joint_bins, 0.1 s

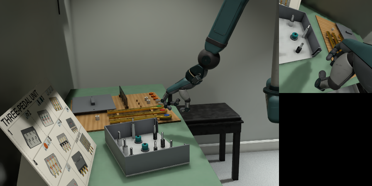R joints -82 33 123 -14 7, 112 512 874, -7 3 -100, 23 97 1, 21, tips 16 22 106, 17 72 107, 6 44 74. Torso joints 640. Base. Camera -978 253 1261, 90 33 -27, 33 -94 -4

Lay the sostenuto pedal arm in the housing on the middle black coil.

133 133 119 131 139 55 128 128 128 128 128 128 128 128 128 128 128 128 128
